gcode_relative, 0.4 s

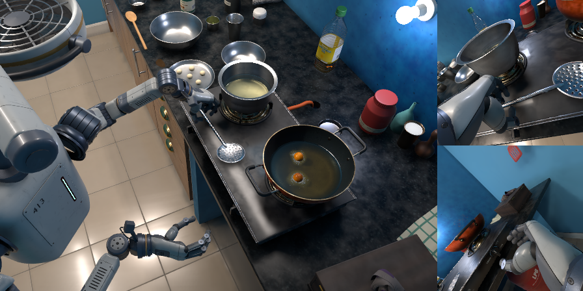R 383 150 75, 41 90 -15, 91 -41 -1, 45, tips 15 17 125, 21 77 125, 4 77 125, -13 77 121, -28 79 109. L 260 522 90, 14 -10 -98, -55 -83 1, 14, tips 18 -26 106, 17 -68 107, 6 -43 74, -10 -40 66, -21 -39 60. Camera 578 -249 1049, -20 57 -80, 94 35 1

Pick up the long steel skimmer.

T1 G91 G1 X0.0 Y0.0 Z0.0 A0.0 B0.0 C0.0 S45.2
T2 G91 G1 X0.9 Y0.8 Z-24.1 A0.0 B0.0 C0.0 S14.6
